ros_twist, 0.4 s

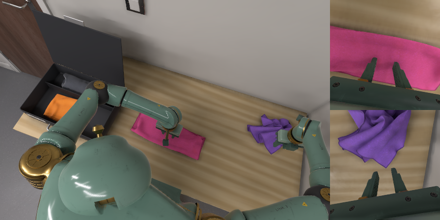R 513 -501 889, 0 -1 -100, 16 -99 0, 31. L 402 -13 828, 0 0 -100, 6 100 0, 39. Base. Camera 76 -100 1838, 39 13 -91, 36 -93 2

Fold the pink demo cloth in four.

right_twist: {linear: {x: 0.002, y: -0.005, z: -0.003}, angular: {x: 0.01, y: 0.00, z: -0.01}}
right_gripper: {position: 0.031}
left_twist: {linear: {x: 0.000, y: -0.001, z: -0.010}, angular: {x: 0.00, y: 0.00, z: 0.00}}
left_gripper: {position: 0.039}
cmd_vel: {linear: {x: 0.000, y: 0.000}, angular: {z: 0.000}}
